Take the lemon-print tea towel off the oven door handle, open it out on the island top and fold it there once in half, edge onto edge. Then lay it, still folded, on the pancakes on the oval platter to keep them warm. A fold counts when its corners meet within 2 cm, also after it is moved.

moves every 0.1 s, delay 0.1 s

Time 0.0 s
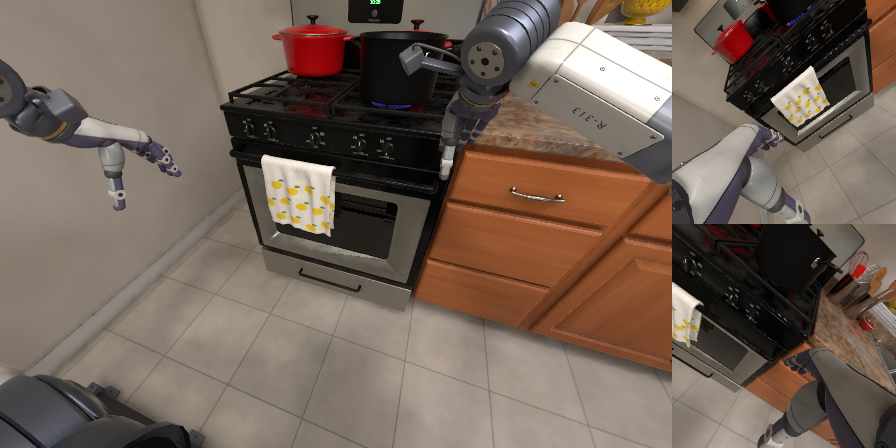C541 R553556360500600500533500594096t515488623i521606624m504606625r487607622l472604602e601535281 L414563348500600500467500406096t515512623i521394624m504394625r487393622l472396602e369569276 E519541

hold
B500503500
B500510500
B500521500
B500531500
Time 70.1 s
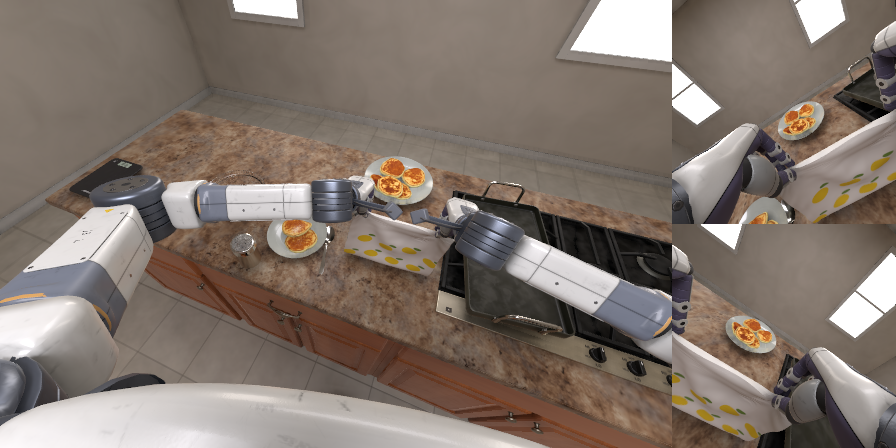C552 R562621337499597523535479591000t516535625i520550625m507550626r488547622l473549609e625586260 L518621353517597516467521408000t517462625i522447626m505450626r488453621l473451609e418579317 E509552

R492535476494503501500e501469521 L492536475495500502500
R492535475494503501500e495473524 L492535476495500501500
R492535475494503501500e490478526 L492535476495500501500
R491535474494503501500e485485527 L491535475495500502500
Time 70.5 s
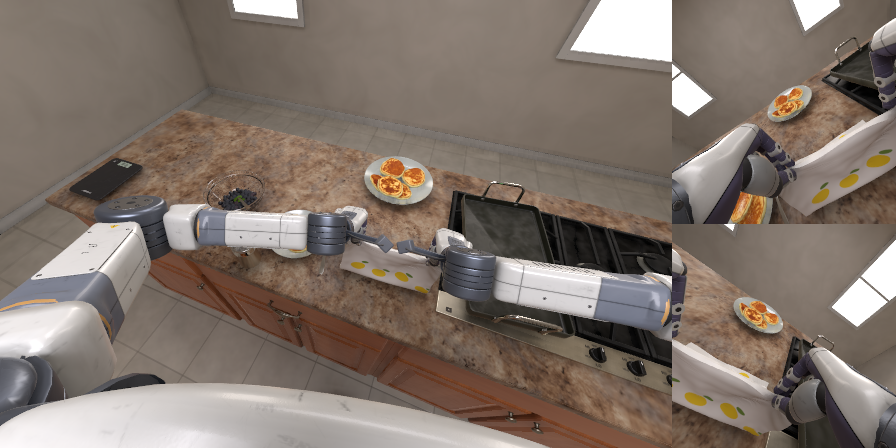C552 R558636327499599516539486591000t516535625i520550625m507550626r488547622l473549609e626573268 L515636342514599509467514407000t517462625i522447626m505450625r488453621l473451609e416586313 E509552

R491536474494503501500e483491526 L491535475495500502500
R491536475494503500500e481499524 L491535475495500502500
R492535476494503500500e481505520 L491535475495500502500
R492535475494503501500e481510516 L492535476495500501500
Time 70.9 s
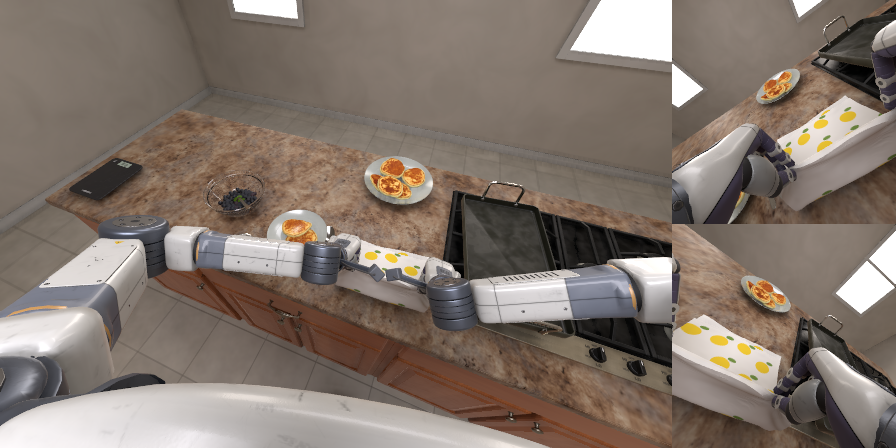C552 R554651316498600508543493590000t516535625i520550625m507550626r488547622l473549609e619569279 L511651331512599502467506406000t517462625i522447626m505450625r488453621l473451609e414593308 E509552

R491535474494503501500e481514514 L492535475495500501500
R491533476495503501500e481517511 L492533476495500502500
R493527481496503501500e486515507 L493527480496500502500
R496518487497502500500e490511504 L496518487
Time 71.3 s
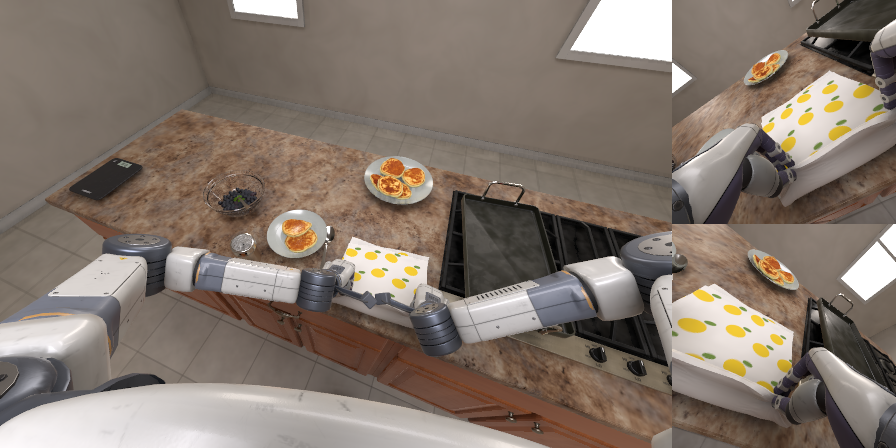C552 R551664306497600501547500588000t516535625i520550625m507549626r488547622l473549609e611575285 L508664321510599496467500406000t517462625i522447626m505450625r488453621l473451609e412599303 E509552

R498510493 L498510493499500500500
R500503498499500500500 L499503498499500500500
hold
R500500500
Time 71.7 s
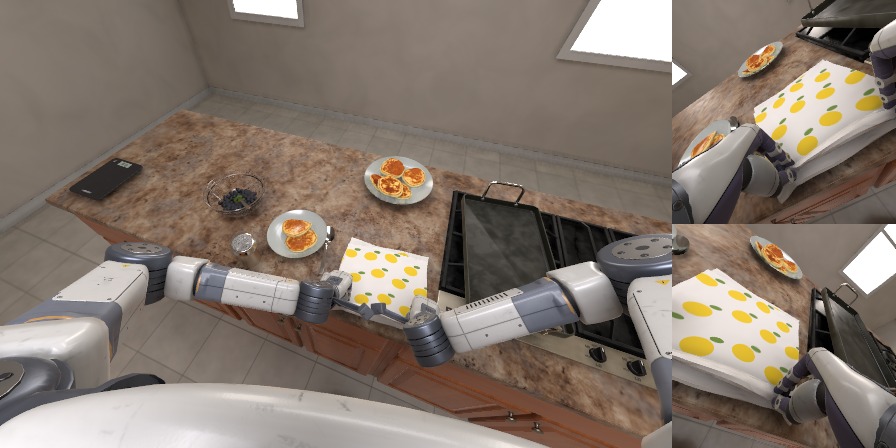C552 R549670302497600498549503587000t515534625i520549625m507550626r488547622l473549609e609578286 L506671316509599493467496406000t517462625i522447626m505450625r488453621l473451609e412601301 E509552

R500499501 L500500502
R502492506501499500500 L502493507501500500500
R505484513502498500500 L504484513502500499500
R507474521503498500500 L507473521503500499500
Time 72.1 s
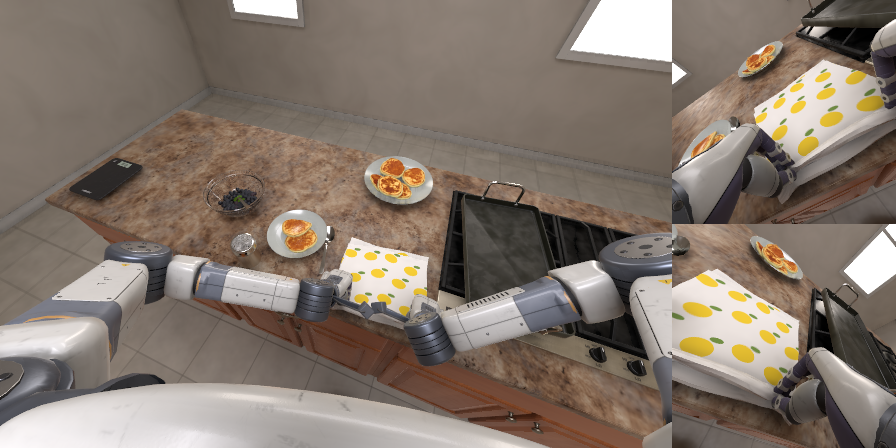C552 R550669302497600498548503587000t516534625i520550625m507549626r488547622l473549609e609576286 L506670318509599493467497406000t517462625i522447626m505450625r488453621l473451609e412601302 E509552

R509467525504497500500 L509466526504500499500e504483515
R509464527505497499500 L511463528504500499500e505481516
R510464527505497499500 L510464528504500499500e505482514
R510464527505497500500 L510464528504500498500e505483513
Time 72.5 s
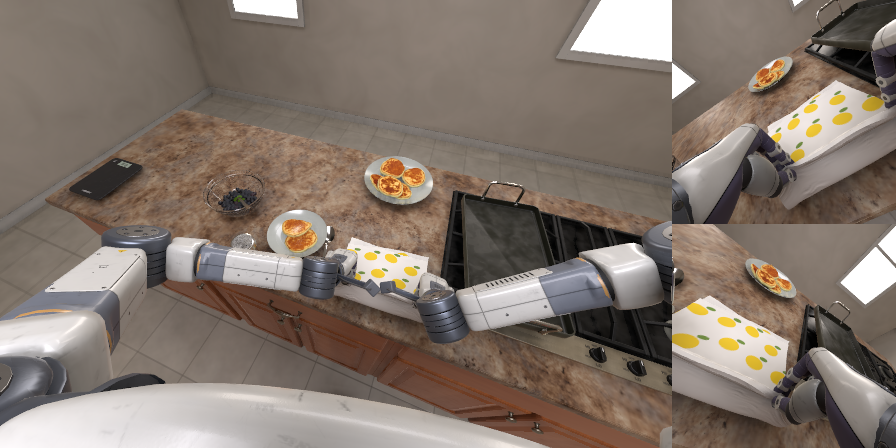C552 R553658311497600503545499589000t516535625i520550625m507549626r488547622l473549609e614565285 L509658326510599498467502406000t517462625i522447626m505450625r488453621l473451609e414595307 E509552

R510463527505497500500 L510463528504500498500e505482513
R509464527504497499500 L510464528504500499500e506482513
R509464528505496499500 L509464528504500499500e506482512
R510465527505497500500 L509464528504500498500e506483511
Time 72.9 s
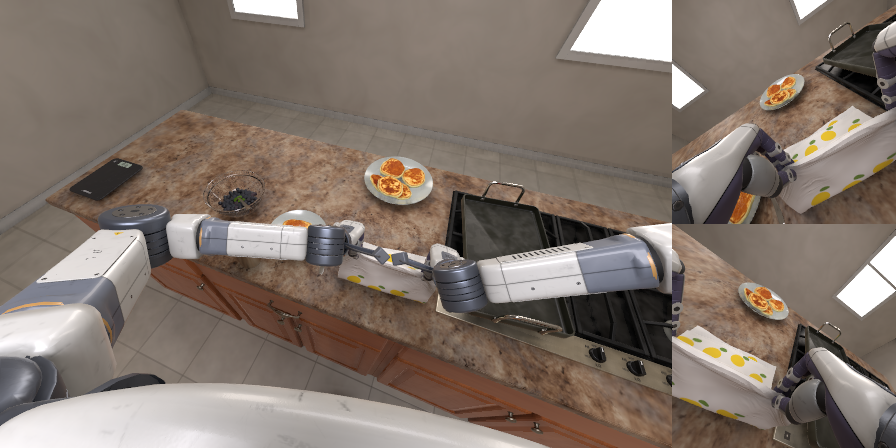C552 R557641324497599510541492591000t516535625i520550625m507550626r488547622l473549609e619554282 L514641340513599505467509406000t517462625i522447626m505450625r488453621l473451609e416587313 E509552

R510464527505497500500 L510464527505500498500e507482511
R509464527505497500500 L510464527505500499500
R510464527505497500500 L510463528505500499500
R510465527505497499500 L510464528504500498500
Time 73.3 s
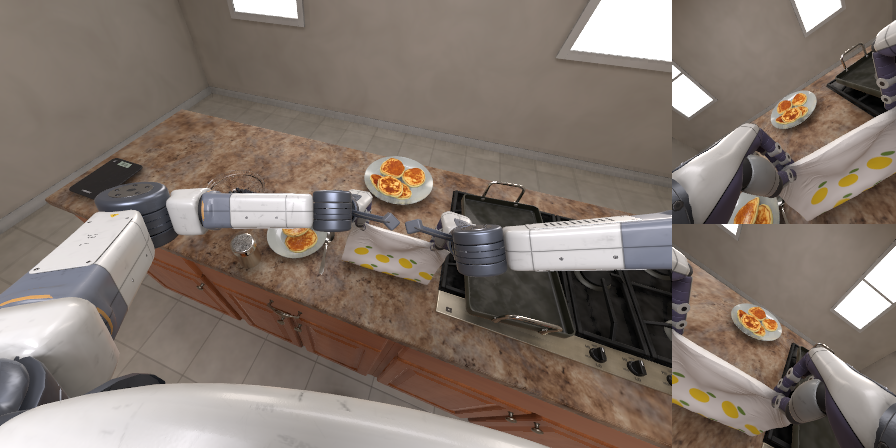C552 R561625336497598517536485592000t516535625i520550625m507550626r488547622l473549609e623544278 L518626352515598511467515407000t517462625i522447626m505450625r488453621l473451609e419580317 E509552

R510466528505497499500 L510466529504500498500
R509476525504498499500 L508476526504500498500
R508485522504499499500 L507486521505500498500e508490505
R505492517504500499500 L506492516504500499500e506495503
